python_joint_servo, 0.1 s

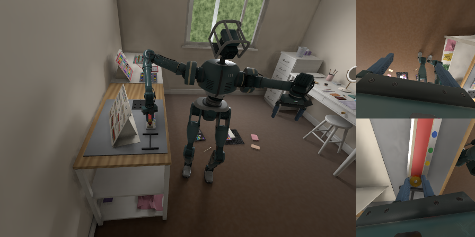R joints 14 109 -52 120 -91 50 163, 263 -472 90, 0 0 -100, -59 81 0, 29. L joints 108 52 -80 83 99 -116 34, 478 327 400, 0 0 -100, 0 -100 0, 110. Torso joints 413. Base. Camera 1323 -168 906, -81 -7 -59, -14 99 7
right.servo_j([0.245, 1.899, -0.902, 2.089, -1.585, 0.864, 2.845])
right.gripper.move(0.029)
left.servo_j([1.889, 0.911, -1.392, 1.451, 1.729, -2.017, 0.595])
left.gripper.move(0.110)
torso.move(0.413)
base.move(0.000, 0.000, 0.000)

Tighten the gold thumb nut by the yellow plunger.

right.servo_j([0.243, 1.899, -0.901, 2.088, -1.585, 0.865, 2.744])
right.gripper.move(0.000)
